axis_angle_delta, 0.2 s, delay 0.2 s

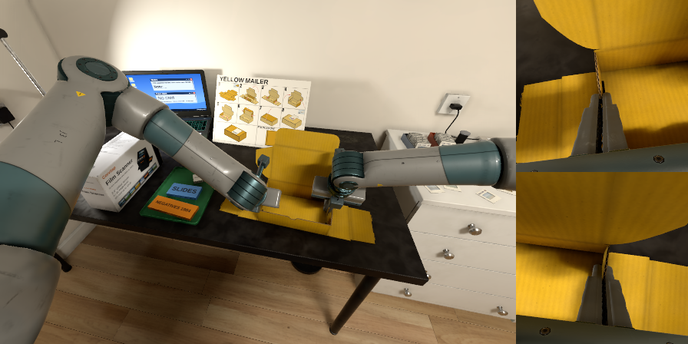R 640 -107 18, 40 -3 -92, -7 -100 0, 2. L 618 103 35, 64 -3 -76, -5 -100 0, 3. Base. Head 12 40. Camera 131 18 560, 75 16 -64, 21 -98 0

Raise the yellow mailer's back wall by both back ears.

right position: 0.0 0.0 -0.9; rotation: -0.11 0.43 0.89 1.2; gripper: 0.0
left position: 0.9 0.0 -3.5; rotation: 0.00 0.06 1.00 1.0; gripper: 0.0
base: 0.0 0.0 0.0
head: -0.1 0.0
